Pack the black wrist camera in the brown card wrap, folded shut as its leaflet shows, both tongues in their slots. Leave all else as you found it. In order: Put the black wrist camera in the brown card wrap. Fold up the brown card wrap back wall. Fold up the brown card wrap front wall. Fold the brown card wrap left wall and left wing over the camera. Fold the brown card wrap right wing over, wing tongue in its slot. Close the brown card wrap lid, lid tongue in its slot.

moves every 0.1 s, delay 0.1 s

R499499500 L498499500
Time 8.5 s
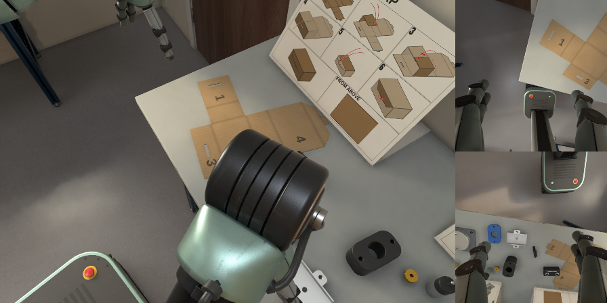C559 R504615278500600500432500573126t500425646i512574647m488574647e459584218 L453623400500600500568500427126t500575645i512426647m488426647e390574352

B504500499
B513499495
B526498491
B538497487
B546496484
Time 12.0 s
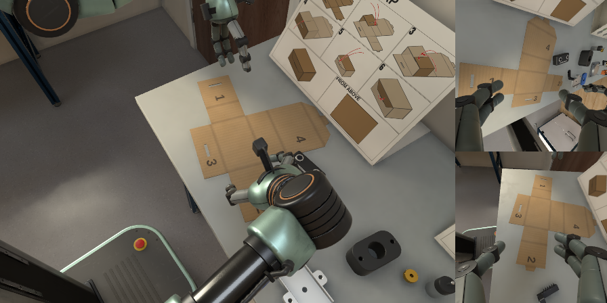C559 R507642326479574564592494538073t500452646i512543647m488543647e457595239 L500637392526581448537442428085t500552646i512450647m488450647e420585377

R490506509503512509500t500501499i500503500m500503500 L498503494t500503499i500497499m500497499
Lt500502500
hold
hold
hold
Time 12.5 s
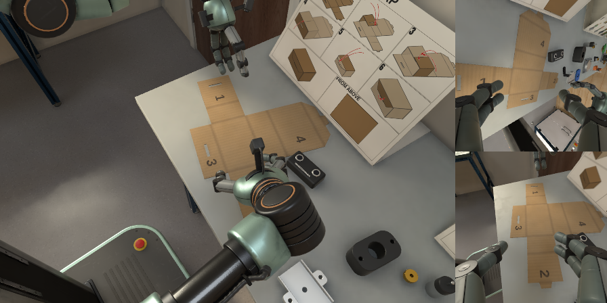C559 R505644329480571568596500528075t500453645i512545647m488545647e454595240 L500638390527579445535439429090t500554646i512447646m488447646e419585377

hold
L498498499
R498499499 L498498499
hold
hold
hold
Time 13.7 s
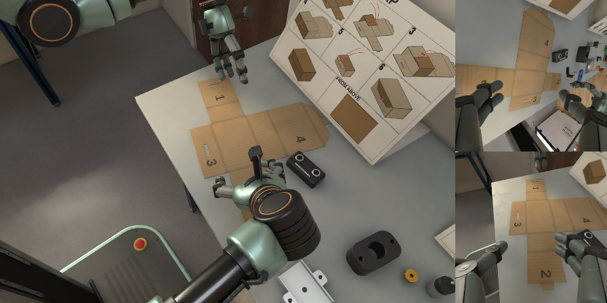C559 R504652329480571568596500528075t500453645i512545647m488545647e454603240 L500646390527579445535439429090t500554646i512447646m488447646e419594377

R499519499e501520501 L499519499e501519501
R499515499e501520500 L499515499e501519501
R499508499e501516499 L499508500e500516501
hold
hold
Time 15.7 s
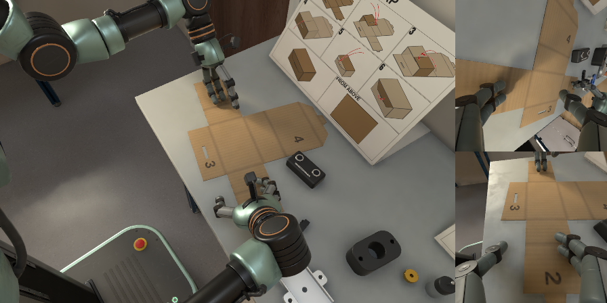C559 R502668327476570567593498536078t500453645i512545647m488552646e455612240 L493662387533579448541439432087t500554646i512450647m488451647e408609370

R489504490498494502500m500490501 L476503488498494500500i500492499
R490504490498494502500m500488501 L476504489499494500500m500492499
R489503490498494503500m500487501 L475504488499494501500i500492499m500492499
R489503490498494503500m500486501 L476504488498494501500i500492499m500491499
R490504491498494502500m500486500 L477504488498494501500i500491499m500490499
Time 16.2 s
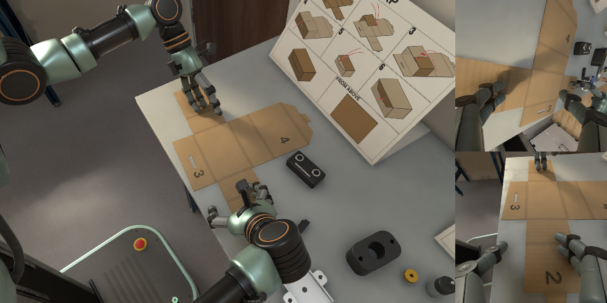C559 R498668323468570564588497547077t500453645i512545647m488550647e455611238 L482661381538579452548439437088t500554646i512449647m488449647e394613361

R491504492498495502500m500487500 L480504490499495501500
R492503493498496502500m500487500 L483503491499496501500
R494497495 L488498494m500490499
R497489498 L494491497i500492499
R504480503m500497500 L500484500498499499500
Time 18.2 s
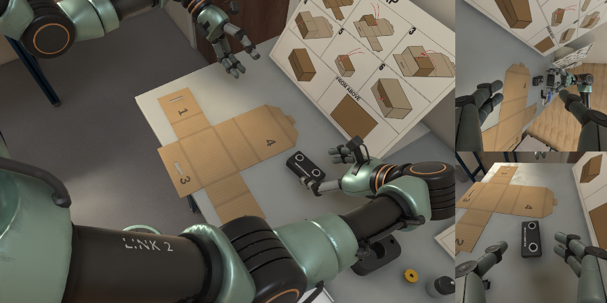C559 R545657337455571555577500564075t500453645i512545647m488545647e502597271 L506644401563550441531414460091t500554646i512447647m488447646e408604385

hold
hold
L501500500
R499500500 L500501499
R499499500 L499500499
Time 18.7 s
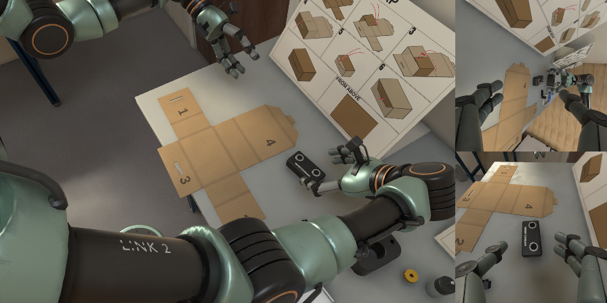C559 R545658337455571555577500564075t500453645i512545647m488545647e502597271 L507644401563550441531414460091t500554646i512447647m488447646e408604385

hold
hold
hold
R498507502500499500500
R496514504t500505500i500496500m500496500
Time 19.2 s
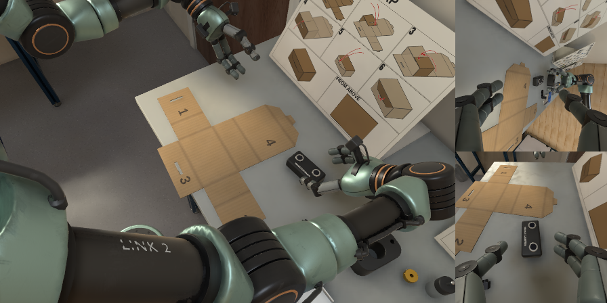C559 R545659337455571554577500564075t500453645i512545647m488545647e502596272 L506644400563550441531414460091t500554646i512447647m488447646e408604385

R494517505t500504500i500497500m500498500
R493518505t500509500i500493500m500493500
R495514504t500505500m500495500
R496509503t500505500i500495500m500495500
Rt500501500i500499500m500499500
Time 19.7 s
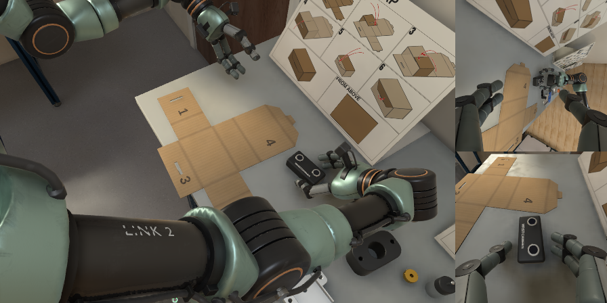C559 R543668340454571554576500564060t500461645i512538647m488539647e503594277 L506644401563550441531414460091t500554646i512447647m488447646e408604385

Rt500508499i500494499m500494499
Rt500515497i500488498m500488498
Rt500517497i500487498m500487498
Rt500517496i500486498m500486498
Rt500515497i500487498m500487498
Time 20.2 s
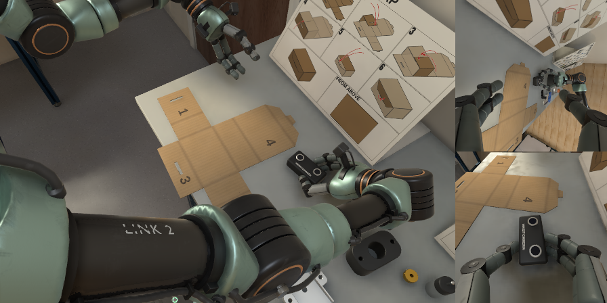C559 R543668340455571554577500564037t500474643i512528645m488529645e503594277 L506644401563550441531414460091t500554646i512447647m488447646e408604385

hold
Rt500516495i500486497m500485497
Rt500517495i500485497
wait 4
R498499499
hold
hold
R497487499 L499500499
R494475499 L499502499
R485472500500501500500 L499502499
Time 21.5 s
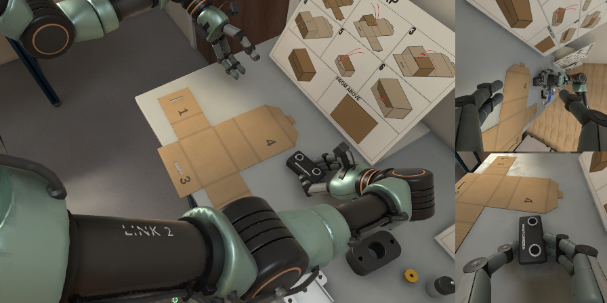C559 R542665340455571554577500564036t500474645i512527646m488528646e500598274 L507644401563550441531414460091t500554646i512447647m488447646e408604384

R474475500 L499502500
R462482501501502501500 L498503500
R451488502501502501500 L498504500
R446494502500502500500 L499504499
R446496502500502500500 L499504499500500499500
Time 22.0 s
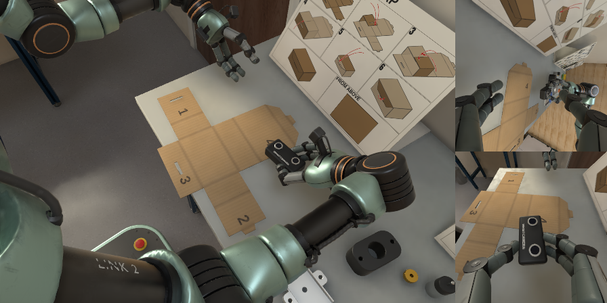C559 R524655341456571555579500562036t500474645i512527646m488528646e480610263 L506647401563550441531414460091t500554646i512447647m488447646e409604385

R445500501501502501500 L499504500
R446504501 L499504500
R446507502 L499504500
R448508502 L499504499
R456507501 L499503499
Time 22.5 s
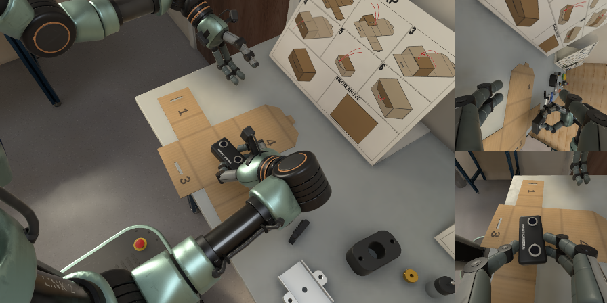C559 R494657342458571557580500560036t500474645i512527646m488528646e452614261 L506650400563549440530413460091t500554646i512447647m488447646e409603385

R464505500 L499502499
R479502500
R493501499
R499500499
hold
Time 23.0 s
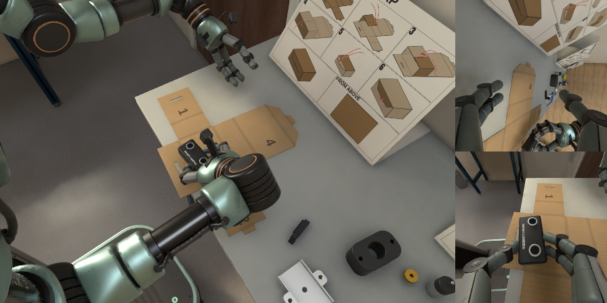C559 R481660342458571557580500560036t500474645i512527646m488528646e442614262 L506651400563549441530413460091t500554646i512447647m488447646e410603385

hold
L499499499
B498502498
B489508488
B477518474
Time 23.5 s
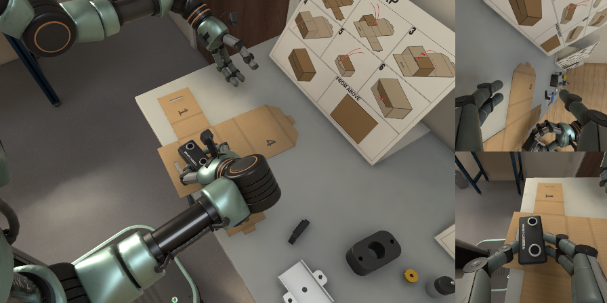C559 R481660342458570557580500559036t500474645i512527646m488528646e439614262 L506651400563550440530413460091t500554646i512447647m488447646e409603385

B467527462
B463531457
B464530458
B472523467
B484513481
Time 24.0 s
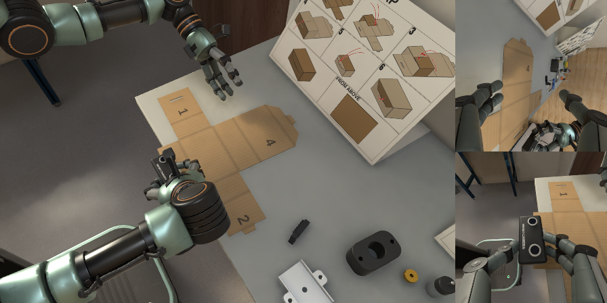C559 R462659332467571562588500547036t500474645i512527646m488528646e411614259 L495650386554549432523413456091t500554646i512447647m488447646e398603385

hold
hold
hold
hold
L495497500
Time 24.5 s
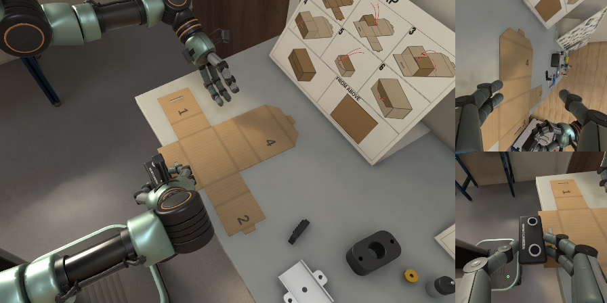C559 R462660331467570563589501546036t500474645i512527646m488528646e409614259 L497651384552550431524413456091t500554646i512447647m488447646e398603385

hold
hold
hold
hold
hold
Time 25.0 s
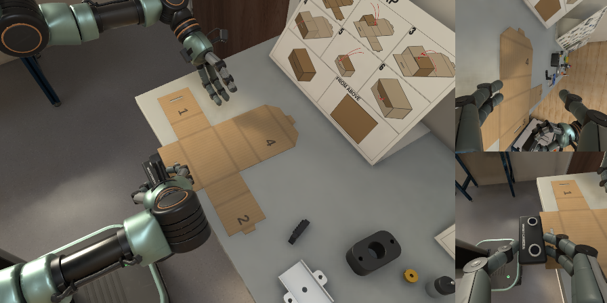C559 R461660331467571563589500546036t500474645i512527646m488528646e409614259 L496651384552549431523413456091t500554646i512447647m488447646e398603385

R500511499 L499502497
R502522499 L500507495
R503520499 L503510494
R502512500 L504512494
R500508500 L503511494
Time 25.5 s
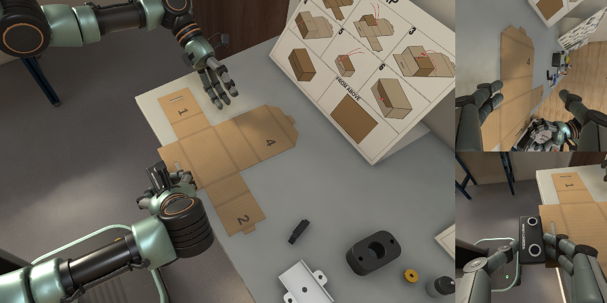C559 R462667331467570563589500546036t500474645i512527646m488528646e411614258 L497654382553549431523413456091t500554646i512447647m488447646e400602385

R499506499500500499500 L503508493501499500500
R498503499 L505504489
L507501483
L509499481
L508499482
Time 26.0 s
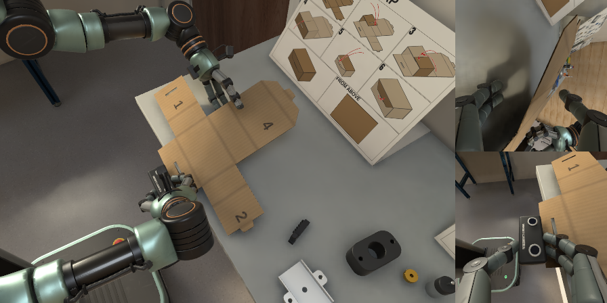C559 R462669331468571563589500546036t500474645i512527646m488528646e411614258 L500658376553550431523414455091t500554646i512447647m488447646e403602381

R498495499 L505499489
R496489498
R497485499
R500483502
R508482507
